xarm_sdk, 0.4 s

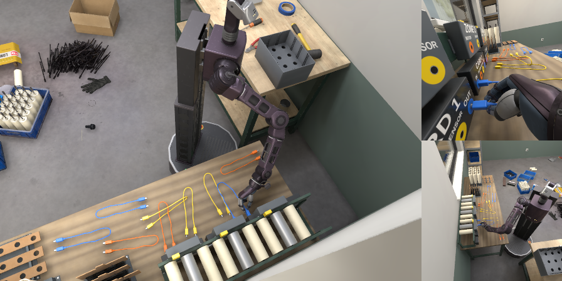R 326 -530 805, 31 -70 -64, -92 -40 0, 0, tips 7 34 103, 21 48 105, 6 44 106, -8 34 49, -18 34 44. Base. Camera 162 -1010 2232, -6 49 -87, 96 26 8
arm.set_servo_cartesian([326.3, -530.2, 805.4, 179.8, -50.0, -66.2])
arm.set_gripper_position(0)
arm.move_thumb(6.7, 33.7, 102.6)
arm.move_index(20.5, 47.5, 105.1)
arm.move_middle(6.4, 44.1, 105.6)
arm.move_ring(-8.5, 33.9, 48.5)
arm.move_little(-17.7, 33.6, 43.6)
base.move(0.0, 0.0, 0.0)

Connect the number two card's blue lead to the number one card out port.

arm.set_servo_cartesian([332.0, -534.2, 807.5, 180.0, -50.1, -66.1])
arm.move_thumb(15.1, 50.9, 95.8)
arm.move_index(18.2, 37.1, 101.4)
arm.move_middle(4.1, 32.8, 99.2)
arm.move_ring(-8.8, 34.1, 48.4)
arm.move_little(-17.7, 34.6, 42.6)
base.move(-0.1, 0.1, 0.0)
